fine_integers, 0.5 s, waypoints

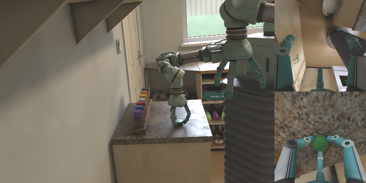R 386 -237 20, 0 0 -100, 9 100 0, 42, tips 0 -29 147, 25 15 147, -25 15 147. L 483 224 317, 0 0 -100, 0 -100 0, 142, tips 0 82 147, 71 -41 147, -71 -41 147. Base. Camera 1115 804 568, -42 -86 -28, -88 46 -10
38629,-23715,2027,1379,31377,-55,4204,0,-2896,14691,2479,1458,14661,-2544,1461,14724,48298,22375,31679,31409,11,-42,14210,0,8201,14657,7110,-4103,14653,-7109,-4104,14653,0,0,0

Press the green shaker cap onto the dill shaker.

38734,-23840,2208,1376,31380,-67,2353,0,-541,13600,-394,-238,13076,421,-201,13026,48299,22374,31689,31411,10,-49,14210,0,8202,14656,7110,-4104,14652,-7109,-4104,14653,-3,-3,-3
